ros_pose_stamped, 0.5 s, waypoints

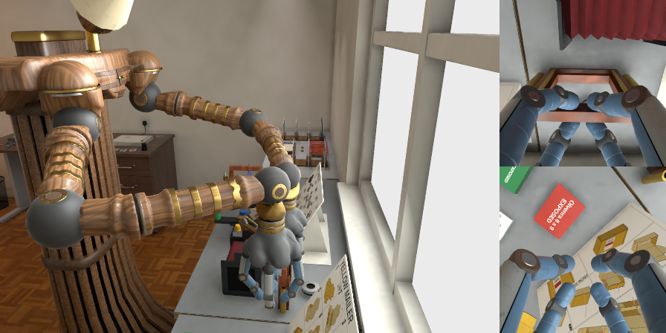R 658 -461 240, 0 0 -100, 100 -1 0, 36, tips 0 -28 179, 28 0 179, 0 28 179, -28 0 179. L 676 -161 147, 0 0 -100, -71 70 0, 22, tips 0 21 178, 21 1 177, -1 -21 177, -21 -1 177. Base. Camera 724 -1199 835, -14 93 -34, 99 14 -2
right_pose: {position: {x: 0.6575, y: -0.4609, z: 0.2395}, orientation: {x: 0.709, y: 0.705, z: 0.000, w: 0.002}}
right_gripper: {position: 0.0363}
right_thumb: {thumb_x: 0.0000, thumb_y: -0.0275, thumb_z: 0.1794}
right_index: {index_x: 0.0280, index_y: 0.0004, index_z: 0.1790}
right_middle: {middle_x: -0.0001, middle_y: 0.0283, middle_z: 0.1793}
right_ring: {ring_x: -0.0279, ring_y: 0.0001, ring_z: 0.1788}
left_pose: {position: {x: 0.6756, y: -0.1615, z: 0.1465}, orientation: {x: -0.385, y: 0.923, z: -0.002, w: 0.001}}
left_gripper: {position: 0.0220}
left_thumb: {thumb_x: 0.0000, thumb_y: 0.0209, thumb_z: 0.1777}
left_index: {index_x: 0.0208, index_y: 0.0012, index_z: 0.1765}
left_middle: {middle_x: -0.0015, middle_y: -0.0207, middle_z: 0.1771}
left_ring: {ring_x: -0.0212, ring_y: -0.0014, ring_z: 0.1769}
base: {forward: 0.0000, left: 0.0000, turn_left: 0.000}

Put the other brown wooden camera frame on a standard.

right_pose: {position: {x: 0.6582, y: -0.4604, z: 0.2394}, orientation: {x: 0.708, y: 0.707, z: -0.001, w: -0.001}}
right_thumb: {thumb_x: 0.0000, thumb_y: -0.0276, thumb_z: 0.1794}
right_index: {index_x: 0.0286, index_y: 0.0004, index_z: 0.1790}
right_middle: {middle_x: -0.0001, middle_y: 0.0282, middle_z: 0.1793}
right_ring: {ring_x: -0.0280, ring_y: 0.0002, ring_z: 0.1788}
left_pose: {position: {x: 0.6756, y: -0.1615, z: 0.1715}, orientation: {x: -0.386, y: 0.923, z: -0.002, w: 0.001}}
left_gripper: {position: 0.0069}
left_thumb: {thumb_x: 0.0000, thumb_y: 0.0141, thumb_z: 0.1745}
left_index: {index_x: 0.0148, index_y: -0.0038, index_z: 0.1735}
left_middle: {middle_x: 0.0035, middle_y: -0.0145, middle_z: 0.1738}
left_ring: {ring_x: -0.0143, ring_y: 0.0071, ring_z: 0.1728}
base: {forward: 0.0000, left: -0.0006, turn_left: 0.000}
